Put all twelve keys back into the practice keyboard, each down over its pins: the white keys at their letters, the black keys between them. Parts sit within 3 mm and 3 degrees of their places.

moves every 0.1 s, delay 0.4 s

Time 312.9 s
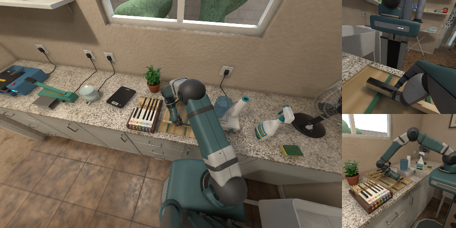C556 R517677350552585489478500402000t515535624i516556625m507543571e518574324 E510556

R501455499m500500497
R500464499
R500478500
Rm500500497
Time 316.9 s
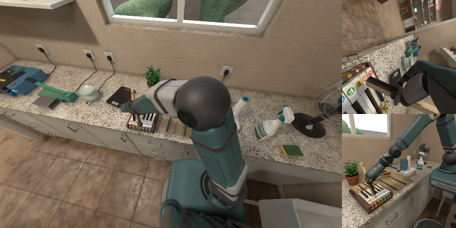C556 R438647356505585553401498513000t515535624i516556625m507545563e514541284 E510556

R503522522505500499500
R503520519504500500500
R503516513503500500500
R502510508502500500500
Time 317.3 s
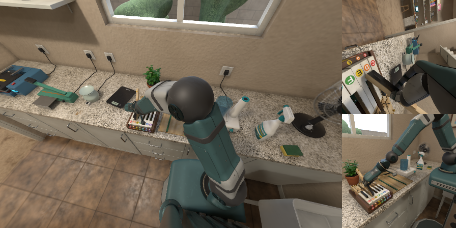C556 R439654365506581558401498513000t515535624i516556625m507545563e509546290 E510556

R501503504
R501497502500501500500
R503494504498502500500
R504494506497503500500
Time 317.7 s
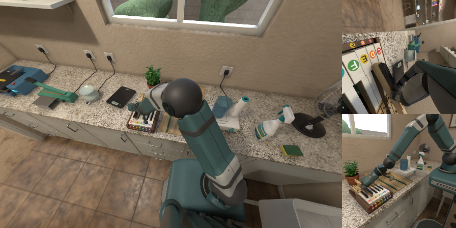C556 R440662372507579562401498513000t516535624i516556625m507545563e506552297 E510556

R504495507497503501500
R503497506498503501500
hold
R501499501499501500500
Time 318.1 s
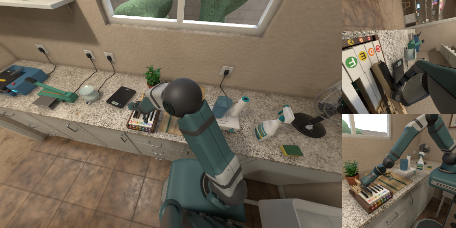C556 R441661374508579560401498515000t516535624i516556625m507545563e506552297 E510556

hold
hold
R501500499502499501500
R501500497
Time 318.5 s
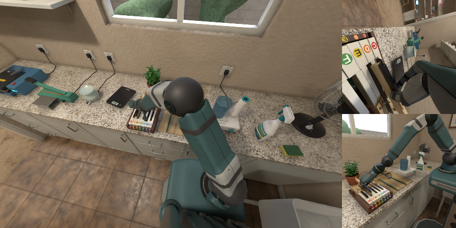C556 R442660375509581558402498518000t516535624i516556625m507545563e507552298 E510556

R501500497502500501500
R500500499501500501500
R500503500
R500505500
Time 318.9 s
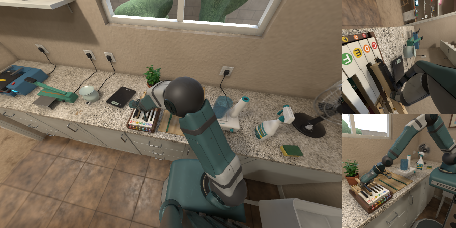C556 R442660375508580559402497518000t516535624i516556625m507545563e507552298 E510556

R500504500
hold
R499501500
hold
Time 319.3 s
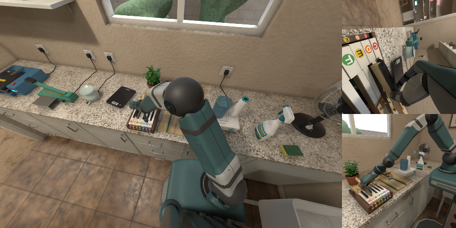C556 R442661375508580560402496518000t516535624i516556625m507545563e507552298 E510556

R499500501
hold
R502500499
R504500498
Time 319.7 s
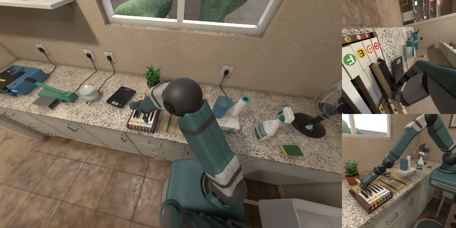C556 R442662375507580560402496518000t516535624i516556625m507545563e506553298 E510556

R504500499
hold
R500501501
R498502501
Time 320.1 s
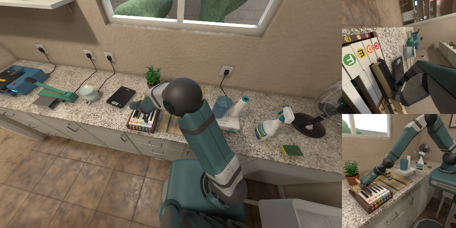C556 R442662375508580560402496518000t516535624i516556625m507545563e506553298 E510556

hold
hold
hold
R500501499
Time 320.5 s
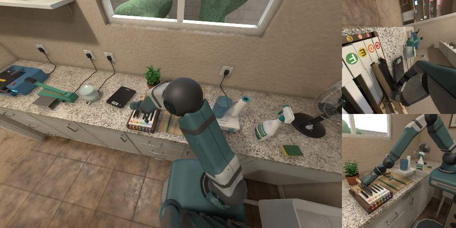C556 R443662375508580560402496518000t516535624i516556625m507545563e507553298 E510556

R500503499
R500507500501499500500
R501510500
R501511499501499500500
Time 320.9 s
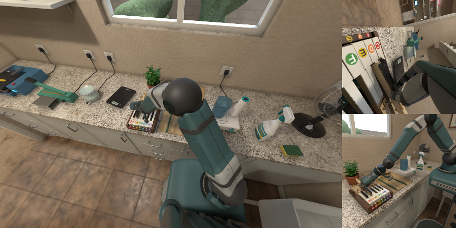C556 R442663375508580560402496518000t516535624i516556625m507545563e506553298 E510556

R501511499501499500500
R500509499
R500507499501500500500t502507498i501493498
Rt501502499i500498499
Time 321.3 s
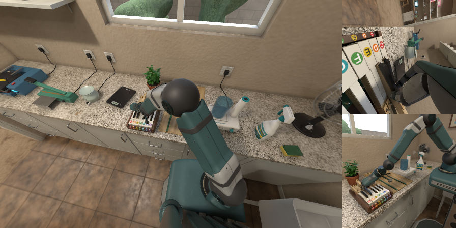C556 R442666375507579561402496517000t516535624i516556625m507545563e505554299 E510556

R501501499500500500500t500499500i500501500
Rt500497500i499503500
Ri500502500
hold
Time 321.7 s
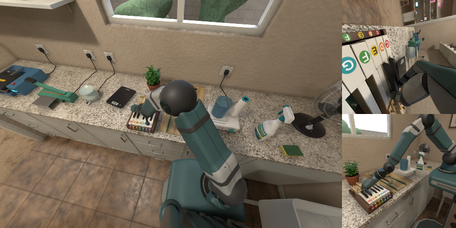C556 R442669375507578562401495516001t515535624i516557625m507545563e504556301 E510556

Ri500501500
R500495500
R500489500t501498500i500502500
R500478500t501499500i500503500m500500501
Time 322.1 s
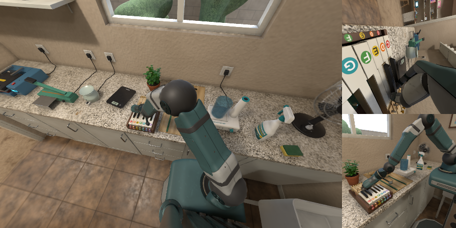C556 R442669375507578562401496517004t514533624i516559625m507545563e504557301 E510556

R500470500t500499500m500498504
R500471499t500499500i499502500m500499507
R500478500m500500505
R500488501i499501500m500500503
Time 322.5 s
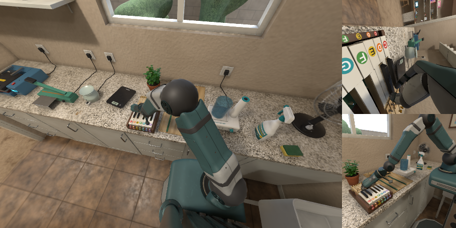C556 R442666375507578562401496516006t515531624i516560625m507545563e505555300 E510556

Rt500499501m500500502
Rm500500502
Rm500500502
R501500500m500500502
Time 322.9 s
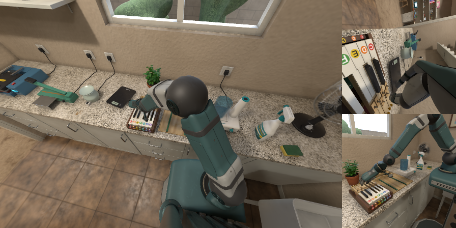C556 R442655375507578562401495516008t515531624i515563625m507544569e508550296 E510556

R507499504498503501500m499500502
R515499510495508503500m499500502
R528499518492514506500m500500502
R540499524489520509500
R549498528487524511500
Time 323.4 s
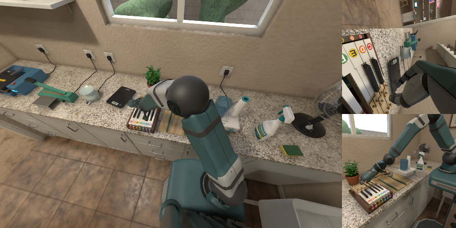C556 R443655375507578562402496517009t515530625i515564625m507543572e509549295 E510556

R553498529486527512500
R556498527487528513500
R558498525488528513500
R559499522489528513500
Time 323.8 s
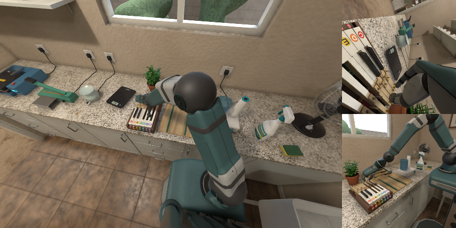C556 R455655382511587549409490539009t515530625i515564625m507543574e513548298 E510556

R560499521489528513500
R560499518489528513500
R561498515490529513500
R562499512491529514500
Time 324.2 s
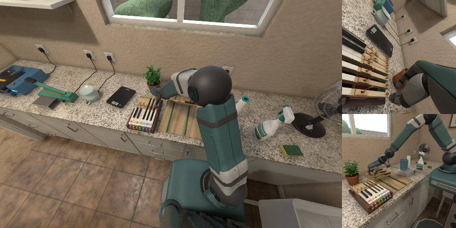C556 R477655392509596527434485573009t515530625i515564625m507543574e522547301 E510556

R561500509492529514500
R559502507493528513500
R556506504494526512500
R545515502495521510500
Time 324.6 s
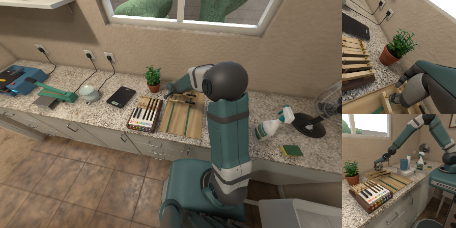C556 R501654398497599511472489595009t515530625i515564625m507543574e531546303 E510556

R532523501497515507500
R518525501499508503500
R508521500500503501500
R503512499
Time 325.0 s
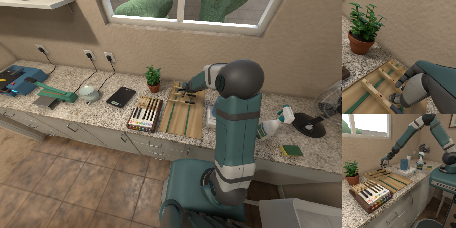C556 R523656400481598505512497599009t515530625i515564625m507543574e540545305 E510556

R501504500
hold
hold
R500504500
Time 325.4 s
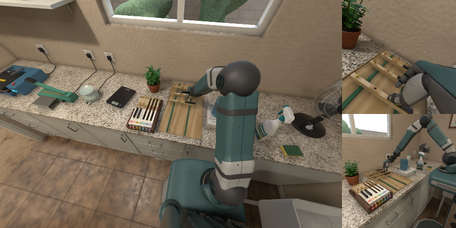C556 R528665400477597505522500598009t515530625i515564625m507543574e542549309 E510556

R501509500
R501515501
R501519501
R501519500
R501516500
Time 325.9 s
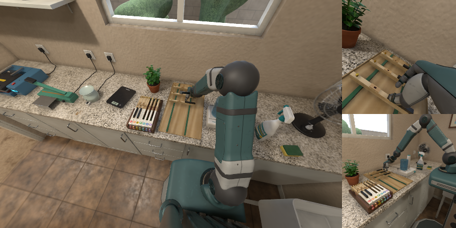C556 R529666400477597506522500598009t515530625i515564625m507543574e542550310 E510556

R500512500
R500508500
hold
hold
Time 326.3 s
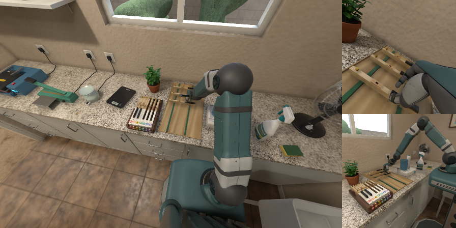C556 R529673400477597505522500598009t515530625i515564625m507543574e542553314 E510556

Rt500506500i500495500
hold
Rt500506500i501495500
Rt500506500i501495500
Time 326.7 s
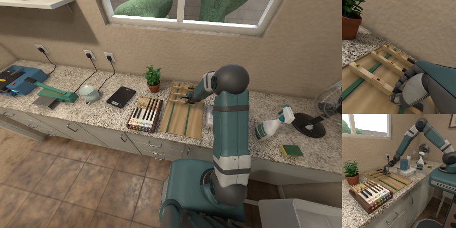C556 R529677400477597506522500598009t515530625i515564625m507543574e542556316 E510556

Rt500504500i501495500
Rt500504498i500496498
Rt501508497i501493497m500500498
Rt501512496i501490496m500500497
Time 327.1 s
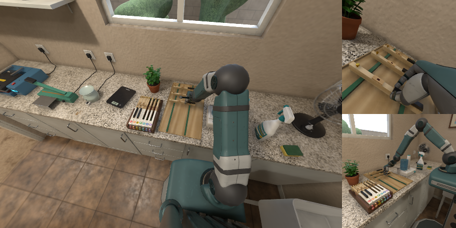C556 R529677400477597506522500598001t515535625i516560626m507543574e542556316 E510556

R500499500t501511496m500500497
R500493500i502490497m500500497
R500485500m500500497
R500475500m500500497
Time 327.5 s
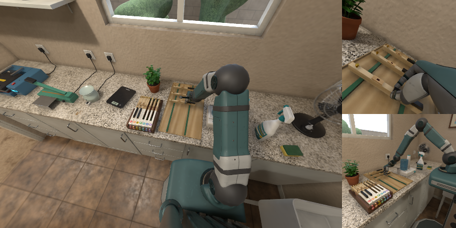C556 R529677400477597506522500598000t515536625i516558625m507543574e542556316 E510556

R500469500
R500472500499500500500i501489496m500500497
R500480500
R500489501
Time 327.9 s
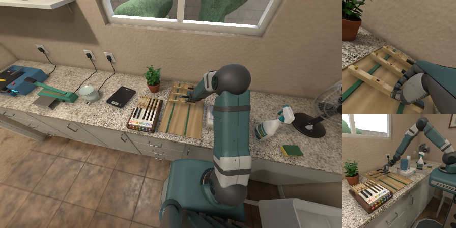C556 R529674400477597506522500598000t515537624i516558625m507543570e542554315 E510556

Rm500500497
hold
hold
R500500492501500500500m500501499
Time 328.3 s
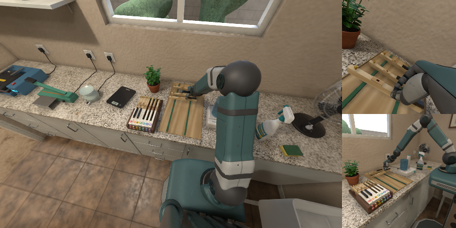C556 R529663400477597505522500598000t515537624i516558625m507544566e543548309 E510556

R501500481
R503500466502501501500
R504501455503501501500
R504507451503501501500
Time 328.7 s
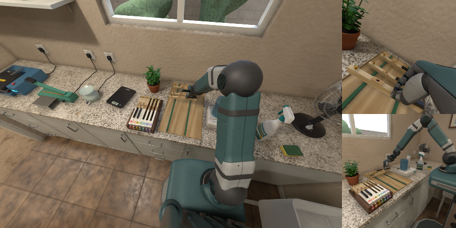C556 R529662400477597505522500598000t515537624i516558625m507544564e543548308 E510556

R503514456502501501500
R502522471
R501527485
R500525494
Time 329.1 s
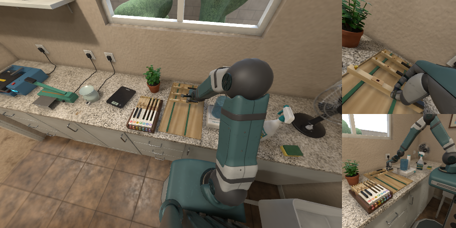C556 R530662388477597508523497597000t515537624i516558625m507545563e543543302 E510556

R499520498
R500512500
R500507500t501508498i501492498
R500503500t500503499i500497499
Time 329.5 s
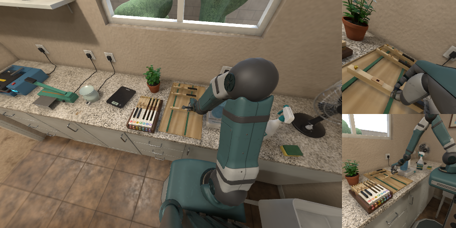C556 R531670375476596510524496597000t515537624i516558625m507545563e543543302 E510556

R500501500t500499500i500501500
Rt500497500i500503500
Rt500495500i499505500
hold
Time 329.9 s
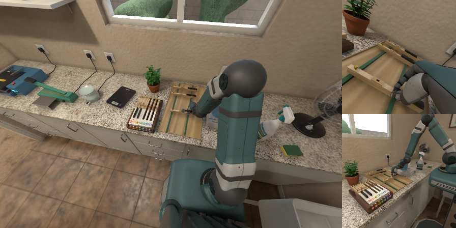C556 R531676375476597510524496597000t515537624i516558625m507545563e543546307 E510556

Rm500500502
Ri500501500m500499505
R500499500m500499504
R500491500t500499500m499499507
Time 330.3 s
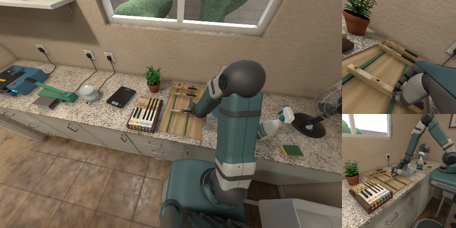C556 R531677375476597510524496597004t515534624i516561626m507545563e543547307 E510556

R500481500
R499471500499497497500m499500505
R499467500496492494500m500500502
R498473502493485488500m500500502
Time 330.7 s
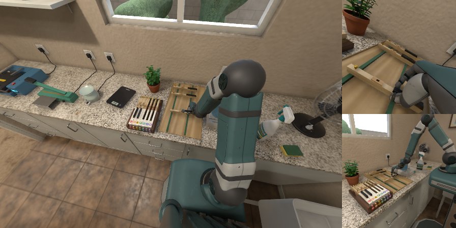C556 R531677375476597510524496597007t515531624i515564626m507544567e543547307 E510556

R497484503490479484500m500501502
R496492503488475483500
R496495502487473483500
R497497502487471484500
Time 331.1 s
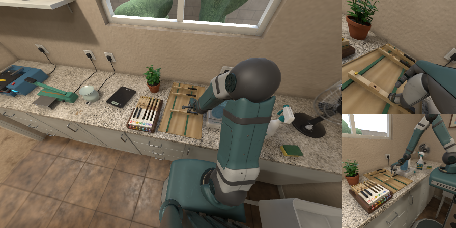C556 R531666375479598507519497598008t515530624i515564626m506543573e543540298 E510556

R497498502487470485500
R496498501487469486500
R496498501487468487500
R497498500486468489500
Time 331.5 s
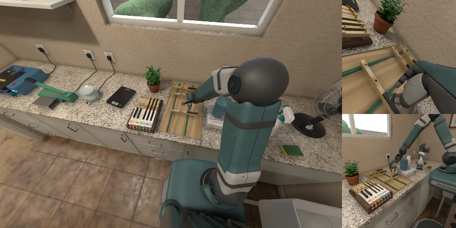C556 R531662375504599488486512598008t515530624i515564626m506544574e543539296 E510556

R497498500486468490500
R497498500486468492500
R498498499486467493500
R498498499486467495500
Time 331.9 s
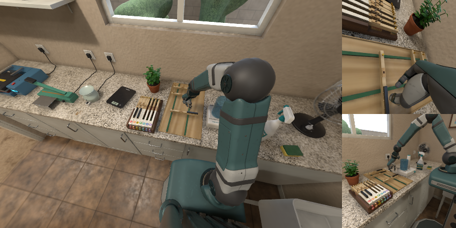C556 R531661375532592479451535580008t515530624i515564626m506544574e540542301 E510556

R499498499486467496500
R499497499486468498500
R500497499485468499500
R500497499485468501500
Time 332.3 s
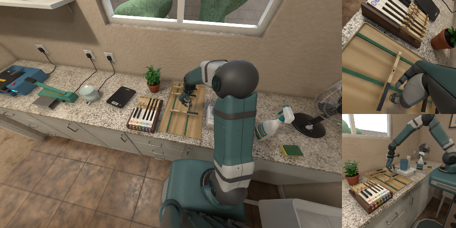C556 R530659375552583481428555542008t515530624i515564626m506544574e538547306 E510556

R500498499484468502500
R500497499484469504500
R500496500484470505500
R500496500484471507500
